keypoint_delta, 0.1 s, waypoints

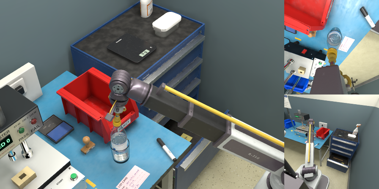R -132 1050 966, -14 99 2, 99 14 -8, 0. Camera 2086, -2 69 72, 100 4 0

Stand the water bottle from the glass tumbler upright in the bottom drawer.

R499511500500500499500500499
